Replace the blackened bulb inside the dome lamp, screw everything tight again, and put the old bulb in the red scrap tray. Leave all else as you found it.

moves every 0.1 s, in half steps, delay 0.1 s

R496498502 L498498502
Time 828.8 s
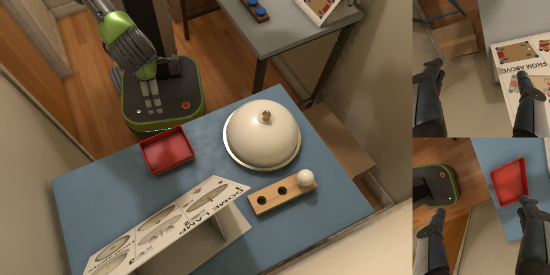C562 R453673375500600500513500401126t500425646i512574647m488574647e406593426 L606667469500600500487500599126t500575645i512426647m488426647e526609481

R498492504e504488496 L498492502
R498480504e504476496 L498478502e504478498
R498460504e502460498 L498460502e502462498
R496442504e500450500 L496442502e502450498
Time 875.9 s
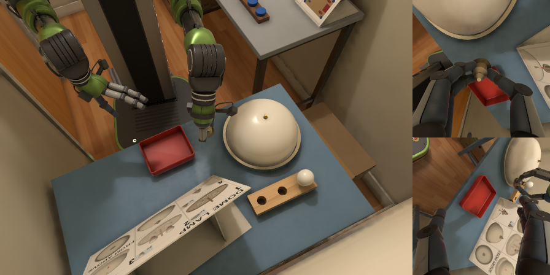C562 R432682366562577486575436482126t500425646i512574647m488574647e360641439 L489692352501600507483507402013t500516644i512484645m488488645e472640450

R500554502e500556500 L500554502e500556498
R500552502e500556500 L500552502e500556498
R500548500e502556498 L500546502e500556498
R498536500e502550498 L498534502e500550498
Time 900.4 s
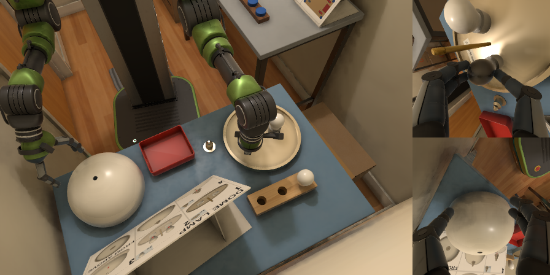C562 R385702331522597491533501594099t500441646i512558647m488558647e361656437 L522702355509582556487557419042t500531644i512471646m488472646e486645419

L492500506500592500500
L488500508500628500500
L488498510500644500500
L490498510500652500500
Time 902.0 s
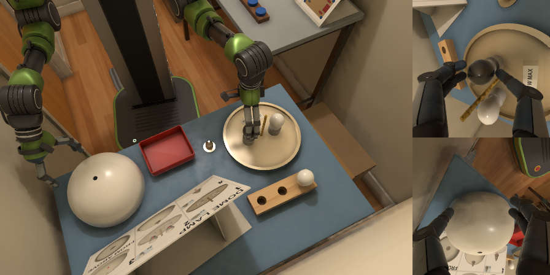C562 R385702331522597491533501594099t500441646i512558647m488558647e361656436 L522702357497582442503558581052t500535645i512466646m488466646e476655448

L502498506502562500500
L500498504
hold
hold
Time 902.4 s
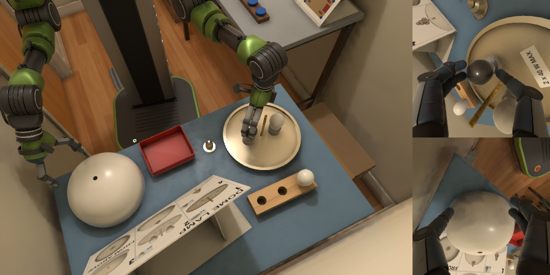C562 R385702331522597492533501594099t500441646i512558647m488558647e361656436 L523702358477582448532557575052t500535645i512466646m488466646e480654444

hold
Lt500496500i500504500m500504500
Lt500492500i500507500m500507500
Lt500493499i500505500m500505500
Lt500498500m500502500
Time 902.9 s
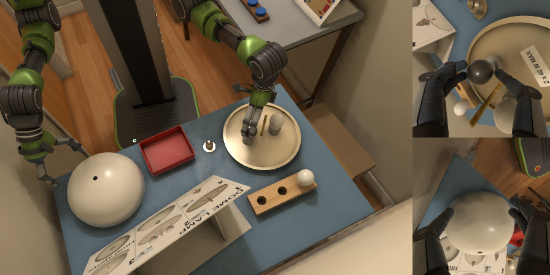C562 R385702331522597492533501594099t500441646i512558647m488558647e361656436 L523702358477582448533557575046t500532645i512469646m488469646e480654444

Lt500494498i500504499m500504499
Lt500483495i500513497m500513497
Lt500473490i500520494m500520494
L498498502t500473490i500521494m500521494
L498498502500492500500i500522494m500522494
L494496502498454500500
L490496502498408500500
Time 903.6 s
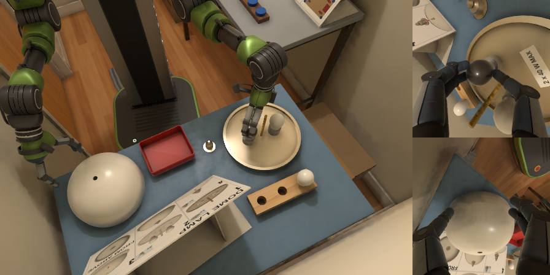C562 R385702331522597492533501594099t500441646i512558647m488558647e361656436 L523702358477582448532557576039t500528644i512472646m488471646e480654444

L486496503498372500500m500521494
L486496501500354500500
L486496499498348500500
L488498496498346500500
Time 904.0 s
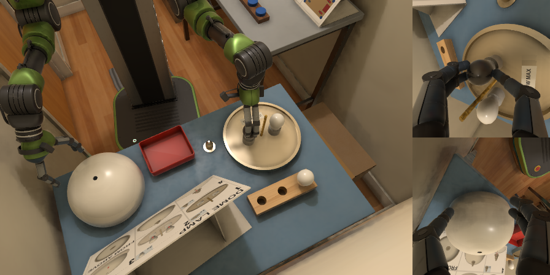C562 R385702331522597491533501594099t500441646i512558647m488558647e361656436 L522702357510582444486557581039t500528644i512473646m488472646e476655449

L490496494498344500500
L492496494498344500500
L494498492498344500500
L496498492498344500500
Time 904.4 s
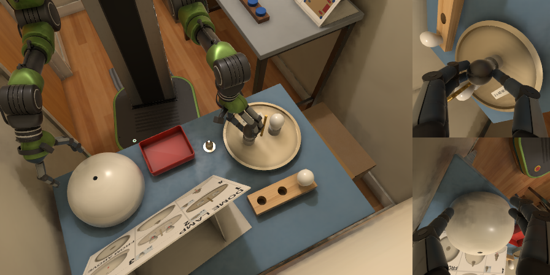C562 R385702331522597492533501594099t500441646i512558647m488558647e361656436 L521702357549582471430557543039t500528644i512472646m488472646e475655446

L498498492498344500500
L500498492498344500500
L504498494500344500500
L506498494500344500500
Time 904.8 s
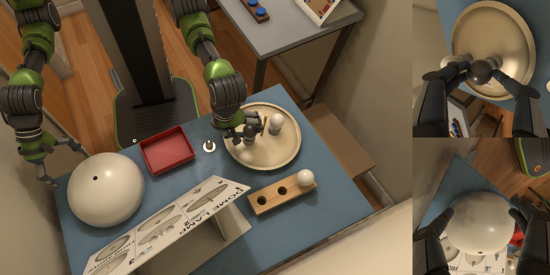C562 R385702330522597492533501594099t500441646i512558647m488558647e361656436 L521702356555582517422557476039t500528644i512472646m488472646e478652433

L508498496500344500500
L508498498500352498500
L506498500500392498500
L502498502500438498500
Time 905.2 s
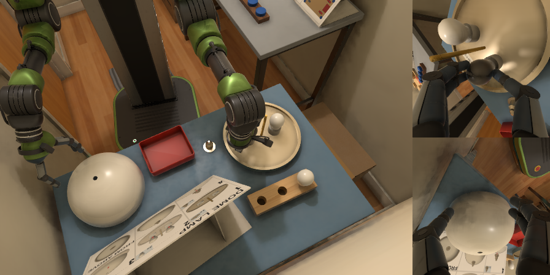C562 R385702330522597492533501594099t500441646i512558647m488558647e361656436 L522702355523582552466557425038t500528644i512472647m488472646e484646421

L500498504
hold
hold
hold
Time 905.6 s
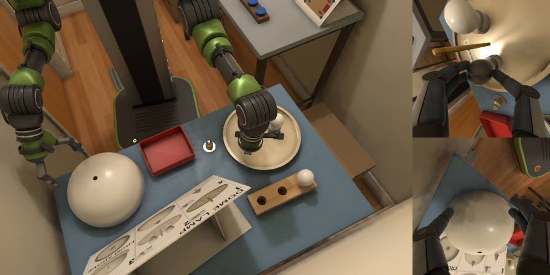C562 R385702331522597491533501594099t500441646i512558647m488558647e361656437 L522702355509583556487556418038t500528644i512472647m488472646e486645419

Lt500481494i500517495m500516496
L498498504502502500500t500493499i500506499m500506499
Lt500501500i500499500m500499500
L496498504502510500500t500502500i500498500m500498500
L494500506502548500500t500503500i500497500m500497500
L492500508502592500500t500503500i500497500m500496500
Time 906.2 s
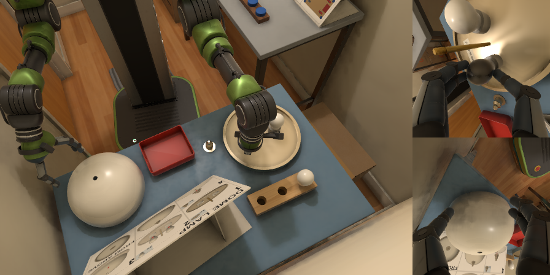C562 R385702331522597491533501594099t500441646i512558647m488558647e361656436 L522702355509582556486557419043t500530644i512470647m488470646e486645418

L490498510500628500500t500503500i500497500m500497500
L490498510500646500500
L490498512500652500500
L492500512500654500500i500498500
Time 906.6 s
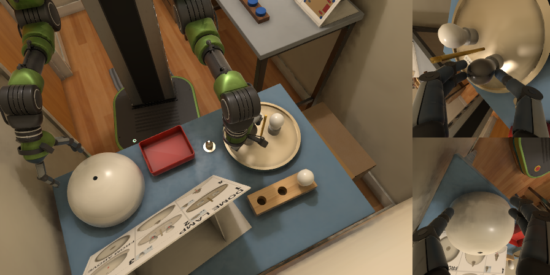C562 R385702331522597492533501594099t500441646i512558647m488558647e361656436 L521702356539582542444557440049t500533644i512467647m488467646e481649425

L496500512500654500500t500501501i500499500m500499500
L498500512500654500500t500502501
L500498512500654500500
L502498512500656500500
